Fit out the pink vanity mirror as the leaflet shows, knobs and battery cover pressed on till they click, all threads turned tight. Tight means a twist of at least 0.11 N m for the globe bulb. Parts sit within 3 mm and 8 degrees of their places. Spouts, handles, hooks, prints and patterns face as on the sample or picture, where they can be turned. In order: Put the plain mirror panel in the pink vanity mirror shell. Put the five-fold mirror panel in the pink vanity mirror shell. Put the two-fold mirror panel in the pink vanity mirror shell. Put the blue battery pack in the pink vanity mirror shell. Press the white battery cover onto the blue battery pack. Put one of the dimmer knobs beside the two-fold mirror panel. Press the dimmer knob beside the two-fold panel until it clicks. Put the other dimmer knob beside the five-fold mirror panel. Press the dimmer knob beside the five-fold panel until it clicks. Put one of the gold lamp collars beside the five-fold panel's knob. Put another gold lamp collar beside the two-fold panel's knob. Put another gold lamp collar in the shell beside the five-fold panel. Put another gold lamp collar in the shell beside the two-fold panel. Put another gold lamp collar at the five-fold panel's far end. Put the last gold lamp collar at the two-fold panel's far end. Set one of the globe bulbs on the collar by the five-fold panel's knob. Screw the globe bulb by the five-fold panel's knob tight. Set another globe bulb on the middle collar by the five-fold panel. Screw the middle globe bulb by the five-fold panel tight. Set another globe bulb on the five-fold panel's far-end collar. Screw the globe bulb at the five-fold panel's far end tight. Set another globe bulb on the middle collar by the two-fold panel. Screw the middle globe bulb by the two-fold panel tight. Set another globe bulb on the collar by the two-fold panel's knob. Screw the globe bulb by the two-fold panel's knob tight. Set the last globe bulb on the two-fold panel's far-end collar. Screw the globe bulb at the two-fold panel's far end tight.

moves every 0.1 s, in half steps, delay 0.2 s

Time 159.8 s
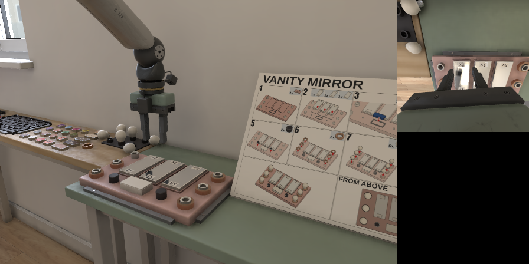C518 R461568442500600500590500456045e416457383

R395500570
R397500570
R397500570
R395500570
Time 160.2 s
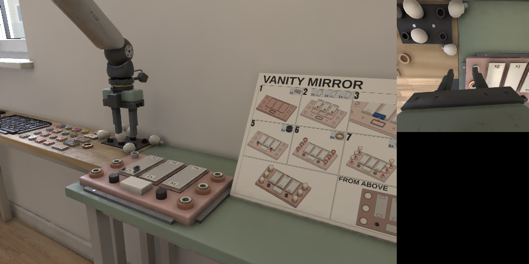C518 R438568458500600500590500456045e406458391

R395500570
R397504568
R411524560
R431544547
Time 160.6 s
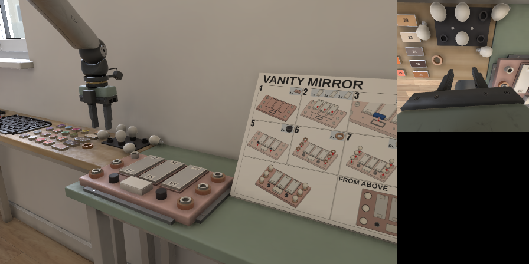C518 R415568474500600500590500456045e396463400

R460550529
R484546512
R498530502
R500516500
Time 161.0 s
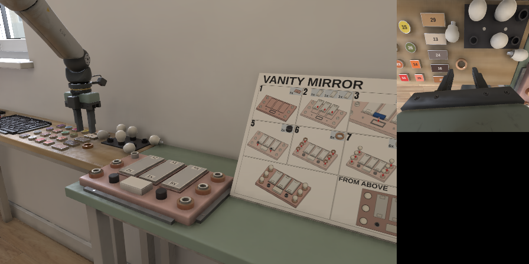C518 R402577482500600500590500456045e392470407

hold
R500504500
hold
hold
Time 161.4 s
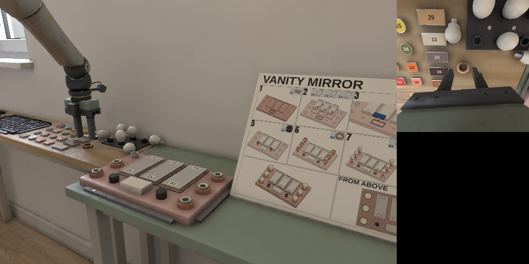C518 R402581483500600500590500456045e393471408

hold
R502518498
R502534498
R502534500
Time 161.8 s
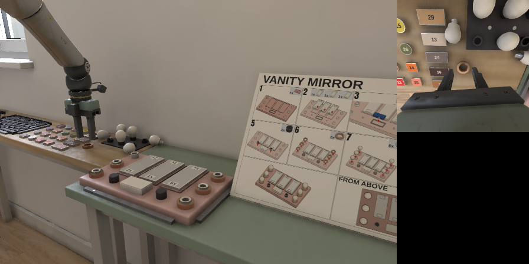C518 R402582482500600500590500456045e393472408

R500522500
R500512500
hold
hold
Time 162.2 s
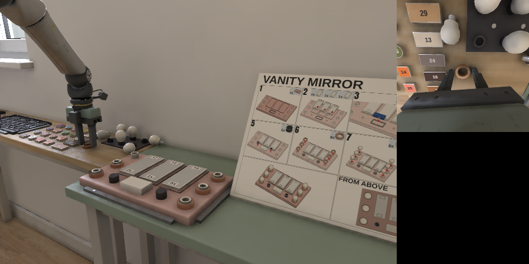C518 R403588482500600500590500456045e393475410

hold
R500500500500500500460
R500500500500500500460
R500500500500500500465
hold
